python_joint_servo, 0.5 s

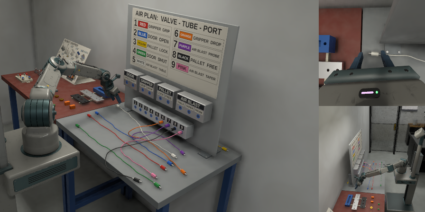R joints -57 75 -58 64 62 39 -1, 734 348 901, 50 3 -86, 6 -100 0, 54. Torso joints 573. Base. Camera -425 -1118 1686, 67 62 -40, 70 -71 8
arm.servo_j([-0.995, 1.314, -1.011, 1.123, 1.078, 0.682, -0.023])
arm.gripper.move(0.054)
torso.move(0.573)
base.move(0.000, 0.000, 0.000)

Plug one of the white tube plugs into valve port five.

arm.servo_j([-0.915, 1.320, -0.892, 1.082, 1.115, 0.626, -0.243])
